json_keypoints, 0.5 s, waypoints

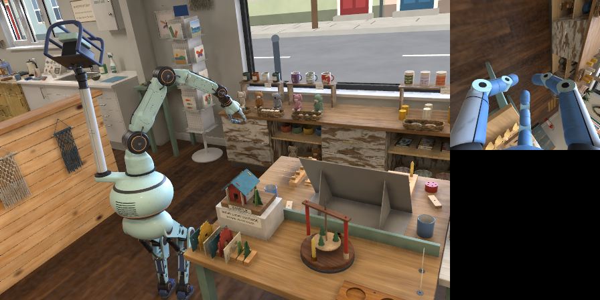R 495 -430 180, 38 -32 -87, 36 -81 46, 27, tips 0 -22 146, 19 11 146, -18 10 146. Base. Camera -1553 -1084 987, 85 33 -42, 30 -94 -14
{"arm": {"points": [449.1, -391.5, 284.2, 486.7, -410.7, 169.4, 503.8, -448.8, 191.0], "thumb": [0.0, -21.7, 146.3], "index": [19.0, 11.0, 146.4], "middle": [-18.3, 10.3, 146.2]}, "base": [0.0, 0.0, 0.000]}

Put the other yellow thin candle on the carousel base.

{"arm": {"points": [449.6, -391.9, 283.9, 487.0, -410.9, 169.0, 504.3, -449.3, 190.8], "thumb": [0.0, -21.5, 146.3], "index": [18.9, 10.4, 146.5], "middle": [-19.1, 10.7, 146.4]}, "base": [105.6, -32.1, -0.139]}
